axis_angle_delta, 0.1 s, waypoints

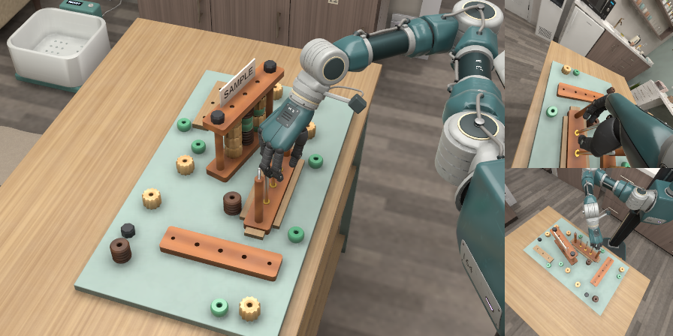R 315 -361 145, 1 -1 -100, 85 53 0, 30, tips 15 24 125, 24 69 126, 6 70 126, -10 40 67, -22 39 59. Base. Camera 553 494 1064, -14 -68 -72, -98 20 0

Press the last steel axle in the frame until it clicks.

position: 0.0 0.1 0.0; rotation: 0.82 0.57 0.00 0.7; gripper: 3.0; thumb: 0.0 0.0 0.0; index: 0.0 0.0 0.0; middle: 0.0 0.1 0.0; ring: 0.0 0.0 -0.1; little: 0.0 0.0 0.0
base: 0.0 0.0 0.0
